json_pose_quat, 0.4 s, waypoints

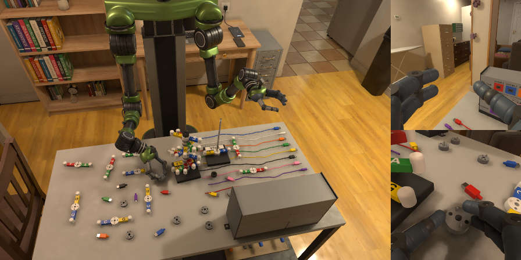R 632 -119 794, 76 41 -50, 56 -80 21, 25, tips 0 -21 145, 12 17 145, -12 25 147. L 572 436 1100, 82 58 -2, 57 -81 -14, 44, tips 0 31 145, 12 -30 147, -12 -30 147. Base. Camera 1358 -119 1837, -68 15 -72, 20 98 2
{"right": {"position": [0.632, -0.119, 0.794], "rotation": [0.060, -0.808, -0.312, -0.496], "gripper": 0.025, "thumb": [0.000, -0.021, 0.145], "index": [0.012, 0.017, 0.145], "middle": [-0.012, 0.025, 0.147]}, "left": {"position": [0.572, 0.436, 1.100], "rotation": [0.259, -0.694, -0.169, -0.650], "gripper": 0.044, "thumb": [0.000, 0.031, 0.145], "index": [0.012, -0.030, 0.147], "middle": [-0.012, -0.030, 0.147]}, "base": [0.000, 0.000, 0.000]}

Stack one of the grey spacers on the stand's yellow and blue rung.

{"right": {"position": [0.622, -0.149, 0.898], "rotation": [-0.012, -0.845, -0.194, -0.499], "gripper": 0.011, "thumb": [0.000, -0.020, 0.145], "index": [0.012, 0.019, 0.146], "middle": [-0.012, 0.019, 0.145]}, "left": {"position": [0.571, 0.436, 1.100], "rotation": [0.258, -0.694, -0.169, -0.651]}}
